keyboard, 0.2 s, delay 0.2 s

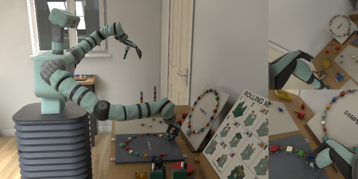R 179 539 1123, -23 97 7, 89 18 43, 3, tips 13 29 104, 13 51 105, 6 38 53. L -14 175 1524, 0 100 0, -100 0 -8, 81, tips 13 10 103, 18 -89 104, 3 -90 105. Base. Camera 567, 0 24 97, 100 1 0

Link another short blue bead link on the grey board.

R> a1 f1 w1 k6 q1 l2 x3 thumb 0 -2 1 index 0 1 1 middle 0 -1 2
